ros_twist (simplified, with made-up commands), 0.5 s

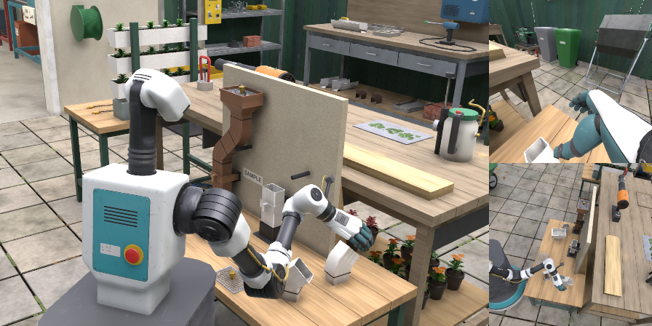R 586 -456 205, 52 -21 -83, -30 -95 5, 81, tips 15 -3 125, 21 93 125, 4 93 125, -12 95 122, -27 92 108. Base. Camera -997 -579 1059, 89 28 -37, 31 -95 2

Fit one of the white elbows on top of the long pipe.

twist: {linear: {x: 0.024, y: 0.008, z: -0.002}, angular: {x: -0.18, y: 0.18, z: 0.66}}
gripper: {position: 0.073}
thumb: {thumb_x: 0.000, thumb_y: 0.015, thumb_z: 0.001}
index: {index_x: 0.000, index_y: -0.008, index_z: 0.000}
middle: {middle_x: 0.000, middle_y: -0.003, middle_z: -0.001}
ring: {ring_x: 0.000, ring_y: -0.008, ring_z: 0.000}
little: {little_x: 0.000, little_y: 0.000, little_z: 0.000}
cmd_vel: {linear: {x: 0.000, y: 0.000}, angular: {z: 0.000}}
